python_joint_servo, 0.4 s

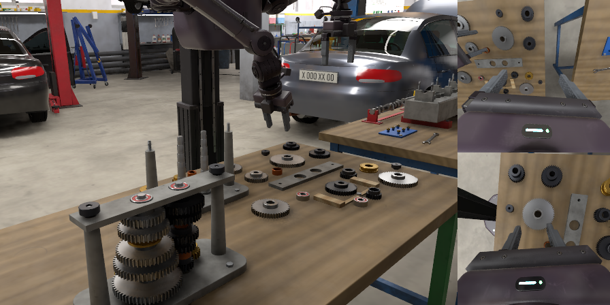R joints 96 26 -127 103 -35 14 -123, 391 -10 137, -19 40 -90, 94 34 -4, 53. L joints 130 46 -124 118 -75 21 157, 427 208 328, 0 0 -100, 0 100 0, 110. Torso joints 820. Base. Camera 1383 -868 439, -79 54 -29, 56 83 -1
right.servo_j([1.676, 0.457, -2.210, 1.804, -0.618, 0.252, -2.140])
right.gripper.move(0.053)
left.servo_j([2.266, 0.811, -2.162, 2.065, -1.301, 0.374, 2.738])
left.gripper.move(0.110)
torso.move(0.820)
base.move(0.000, 0.000, 0.000)

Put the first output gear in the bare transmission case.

right.servo_j([1.476, 0.323, -2.224, 1.569, -0.477, 0.344, -2.353])
left.servo_j([2.264, 0.811, -2.162, 2.067, -1.299, 0.373, 2.739])
